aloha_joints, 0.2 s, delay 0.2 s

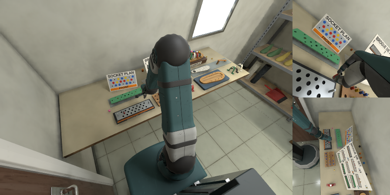R joints 9 30 128 -16 0, 543 -63 917, 3 -1 -100, 99 -16 3, 1, tips 16 35 124, 16 57 125, 7 44 64. Torso joints 676. Base. Head -23 52. Camera 9 144 1621, 57 -24 -79, -38 -92 0
[0.160, 0.517, 2.240, -0.288, -0.003, 0.01, 0.016, 0.035, 0.124, 0.016, 0.057, 0.125, 0.007, 0.044, 0.064, 0.676, 0.000, 0.000, 0.000, -0.395, 0.907]

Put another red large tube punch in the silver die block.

[-0.044, 0.509, 2.331, -0.370, 0.004, 0.00, 0.016, 0.042, 0.122, 0.017, 0.051, 0.123, 0.007, 0.045, 0.063, 0.676, 0.000, 0.000, 0.000, -0.393, 0.908]
